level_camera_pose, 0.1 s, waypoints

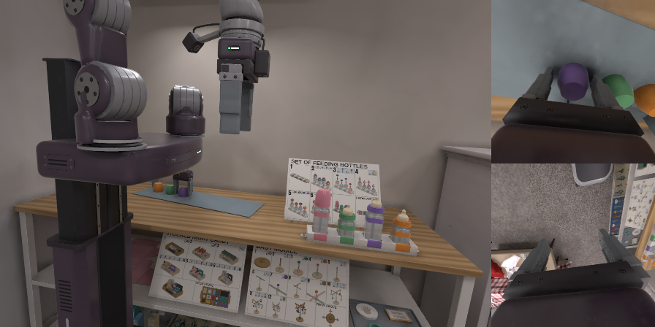R -13 14 442, 0 100 0, 17 0 98, 94. L -321 426 1411, 2 100 6, -96 0 29, 72. Base. Camera 455, 1 17 98, 100 -5 0
R497504360500600500517500598094 L420606603502600506404500529072 B500500500

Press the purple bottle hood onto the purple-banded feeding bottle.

R497504361 L420606603502600507404500529072 B499500500
